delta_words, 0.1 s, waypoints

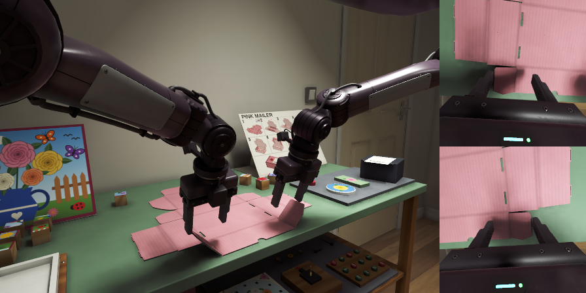R 171 260 650, -19 95 25, 87 5 49, 73. L -39 259 532, -12 95 29, 87 -4 50, 73. Base. Camera 323, -1 17 99, 100 3 0

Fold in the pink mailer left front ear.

R left 2 up 2 near 2 tipnear 1 tipleft 2 close 1 L right 2 up 3 away 1 tipaway 2 tipright 4 close 12 B500500500
